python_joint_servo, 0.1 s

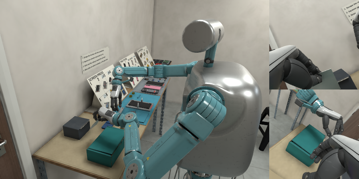R joints 77 30 -70 71 106 -77 -51, 511 -113 159, -17 1 -99, 2 100 0, 36, tips 15 21 124, 21 72 125, 4 72 126. L joints 39 27 -62 112 -30 -61 88, 552 52 167, 66 -28 -70, -74 -11 -66, 0, tips 15 -39 124, 22 -49 125, 4 -53 125. Torso joints 343. Base. Camera 109 790 702, 29 -87 -39, -95 -33 3
right.servo_j([1.339, 0.517, -1.225, 1.232, 1.849, -1.351, -0.892])
right.gripper.move(0.036)
right.move_thumb(0.015, 0.021, 0.124)
right.move_index(0.021, 0.072, 0.125)
right.move_middle(0.004, 0.072, 0.126)
left.servo_j([0.686, 0.480, -1.089, 1.957, -0.515, -1.066, 1.527])
left.gripper.move(0.000)
left.move_thumb(0.015, -0.039, 0.124)
left.move_index(0.022, -0.049, 0.125)
left.move_middle(0.004, -0.053, 0.125)
torso.move(0.343)
base.move(0.000, 0.000, 0.000)

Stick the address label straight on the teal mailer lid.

right.move_thumb(0.015, 0.022, 0.125)
left.servo_j([0.570, 0.555, -1.089, 2.136, -0.584, -1.173, 1.569])
left.move_thumb(0.017, -0.050, 0.120)
left.move_index(0.020, -0.040, 0.122)
left.move_middle(0.004, -0.051, 0.124)
